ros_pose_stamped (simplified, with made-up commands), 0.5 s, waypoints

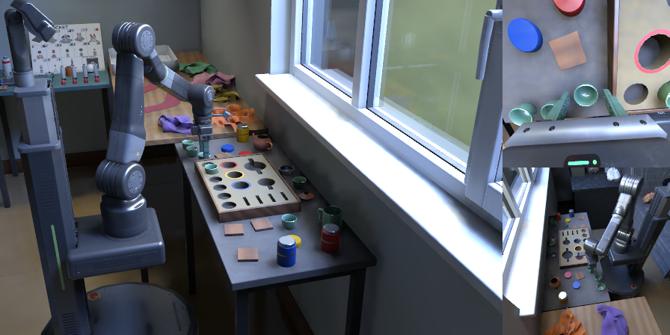R 380 249 783, 0 0 -100, -1 -100 0, 64. Base. Camera 28 -1598 1584, 25 87 -42, 96 -28 0
pose: {position: {x: 0.3802, y: 0.2495, z: 0.7828}, orientation: {x: 1.000, y: -0.003, z: 0.001, w: 0.002}}
gripper: {position: 0.0638}
base: {forward: 0.0000, left: 0.0000, turn_left: 0.000}

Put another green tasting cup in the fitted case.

pose: {position: {x: 0.3804, y: 0.2494, z: 0.7724}, orientation: {x: 1.000, y: -0.003, z: 0.001, w: 0.002}}
gripper: {position: 0.0348}
